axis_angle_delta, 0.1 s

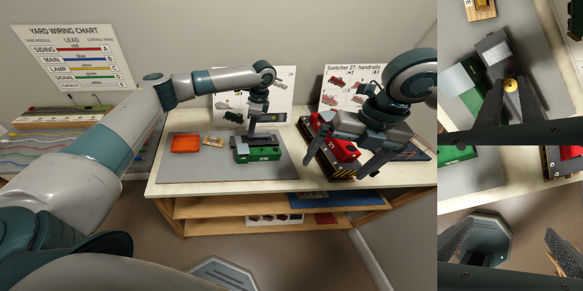R 486 -193 193, 0 0 -100, 0 -100 0, 128. L 676 64 87, 0 0 -100, 100 5 0, 25. Camera 131 26 563, 65 23 -73, 33 -94 0

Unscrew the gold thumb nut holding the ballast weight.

right position: 0.0 0.0 0.0; rotation: -0.81 -0.59 0.02 0.1
left position: 0.1 0.1 0.0; rotation: 0.58 0.81 -0.01 0.1; gripper: 4.0
